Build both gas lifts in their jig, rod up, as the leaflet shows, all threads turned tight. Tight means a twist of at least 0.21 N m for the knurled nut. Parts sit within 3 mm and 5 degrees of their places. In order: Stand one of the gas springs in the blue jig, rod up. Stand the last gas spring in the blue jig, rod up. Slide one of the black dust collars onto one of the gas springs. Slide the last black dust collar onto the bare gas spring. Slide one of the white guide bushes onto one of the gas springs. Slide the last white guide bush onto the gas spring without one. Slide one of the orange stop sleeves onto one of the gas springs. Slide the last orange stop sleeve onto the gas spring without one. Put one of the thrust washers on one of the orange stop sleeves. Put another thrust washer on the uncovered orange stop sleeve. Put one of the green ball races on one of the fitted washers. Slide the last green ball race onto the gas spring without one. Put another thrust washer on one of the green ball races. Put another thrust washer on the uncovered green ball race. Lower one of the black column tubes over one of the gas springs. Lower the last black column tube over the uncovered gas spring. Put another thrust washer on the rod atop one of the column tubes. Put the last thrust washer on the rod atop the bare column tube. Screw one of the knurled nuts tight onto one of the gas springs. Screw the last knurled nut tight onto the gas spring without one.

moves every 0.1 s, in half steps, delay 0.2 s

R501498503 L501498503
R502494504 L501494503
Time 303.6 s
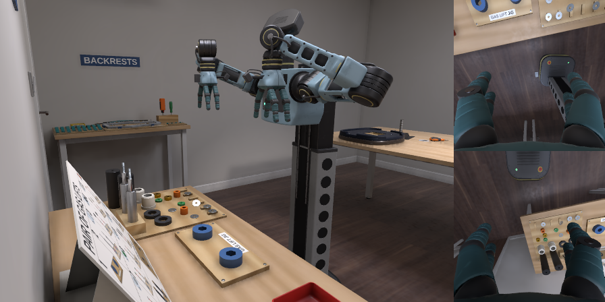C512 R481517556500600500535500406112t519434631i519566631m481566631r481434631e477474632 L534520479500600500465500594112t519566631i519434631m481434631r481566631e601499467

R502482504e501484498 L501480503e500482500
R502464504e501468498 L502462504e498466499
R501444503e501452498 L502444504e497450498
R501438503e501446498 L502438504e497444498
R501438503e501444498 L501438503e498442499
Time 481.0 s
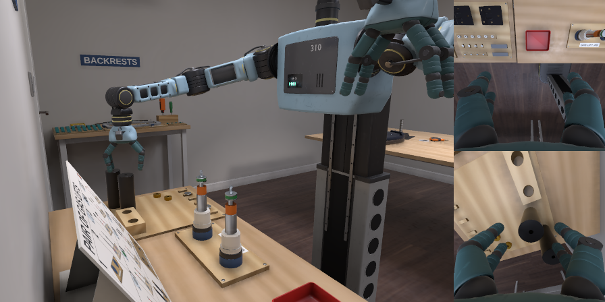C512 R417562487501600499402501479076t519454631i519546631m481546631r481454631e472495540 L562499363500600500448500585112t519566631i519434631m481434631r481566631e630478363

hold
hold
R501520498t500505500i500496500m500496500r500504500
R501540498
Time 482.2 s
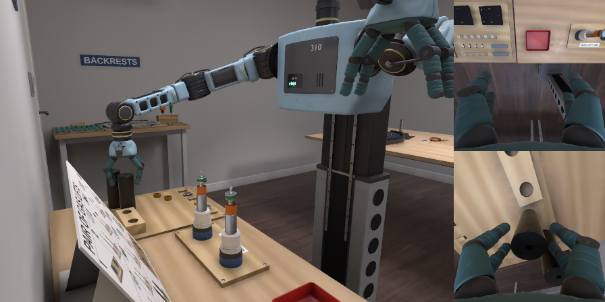C512 R417573487500600500402501479059t519464631i519539631m481539631r481461631e472498536 L562499363500600500448500585112t519566631i519434631m481434631r481566631e631478363

Rt500505500i500495500m500495500r500505500
Rt500505500i500495500m500495500r500505500
Rt500505500i500495500m500495500r500505500
Rt500505500i500494500m500495500r500506500
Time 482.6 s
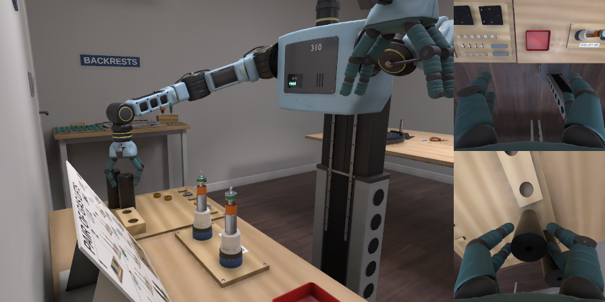C512 R417574487500600500402500479047t519470631i519534631m481534631r481466631e472498536 L562499363500600500448500585112t519566631i519434631m481434631r481566631e631478363

Rt500505500i500494500m500494500r500506500
Rt500503500i500494500m500494500r500506500
Rt499500500i500494500m500494500r500506500
Rt500499500i500494500m500499500r500501500
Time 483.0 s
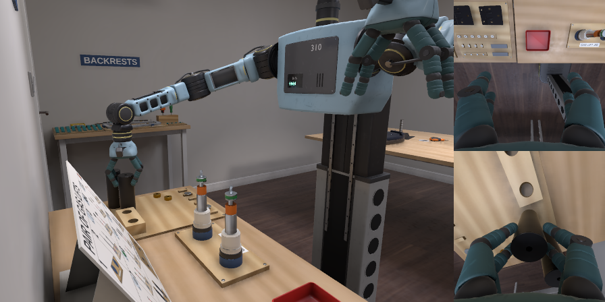C512 R417574487500600500402500479036t519476631i519528632m481528632r481472632e472498536 L562499363500600500448500585112t519566631i519434631m481434631r481566631e631478363

Rt500511496i500485495m500485495r500515495
Rt500522492i500472488m500471488r500530488
Rt500529487i500462479m500461479r500541478
Rt500526488m500462480r500539479
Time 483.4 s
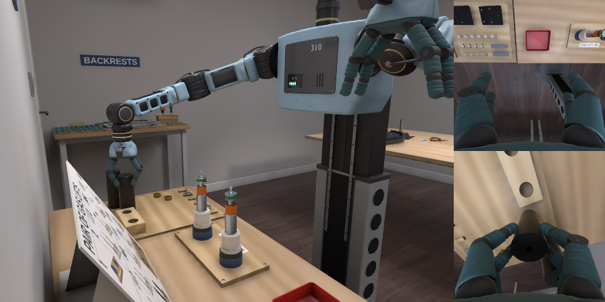C512 R417574487500600500402500479031t519476631i519523632m481525631r481474632e472498536 L562499363500600500448500585112t519566631i519434631m481434631r481566631e630478363

R502490501t499525489
R502484501
R502476501
R503472502
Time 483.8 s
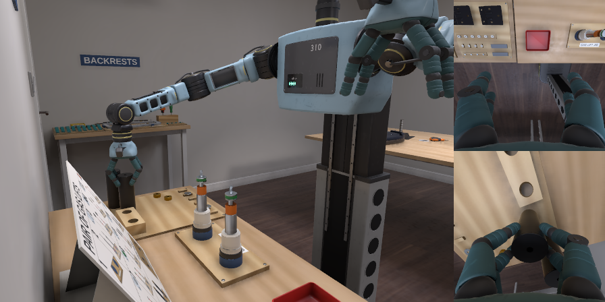C512 R417574487500600500402500479026t520480630i519522631m481524631r481477631e472498536 L562499363500600500448500585112t519566631i519434631m481434631r481566631e631478363

R503478502
R502484504
hold
R502494501
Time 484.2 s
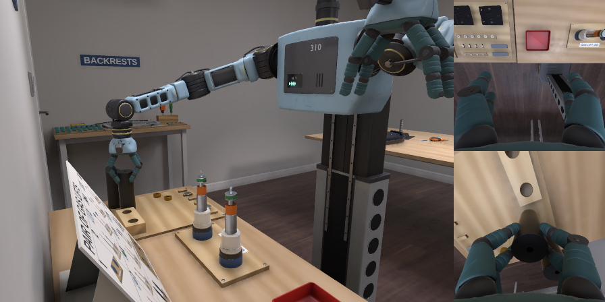C512 R417571487500600500402500479026t519480630i519522631m481524631r481477631e472497538 L562499363500600500448500585112t519566631i519434631m481434631r481566631e631478363

hold
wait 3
R504496500
hold
hold
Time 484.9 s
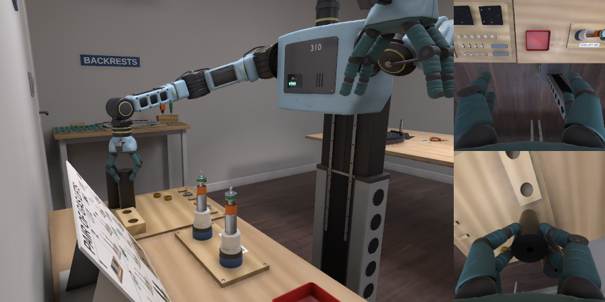C512 R417570487500600500402500479026t519480630i519522631m481524631r481477631e472497538 L562499363500600500448500585112t519566631i519434631m481434631r481566631e631478363

R502496501
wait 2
R505470499
R514446492
R541424471
R570420448
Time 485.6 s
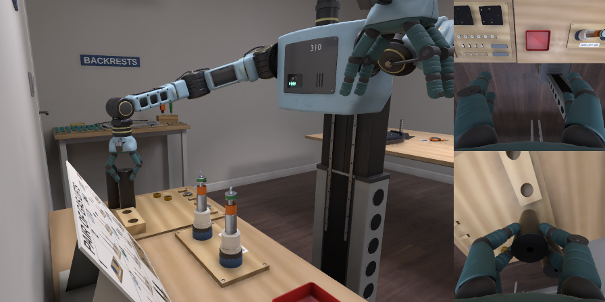C512 R417569487500600500402500479026t519480630i519522631m481524631r481477631e472497538 L562499363500600500448500585112t519566631i519434631m481434631r481566631e631478363

R593420432e497476510
R605420425e494476499
R609420422e493478489
R610420421e491482476
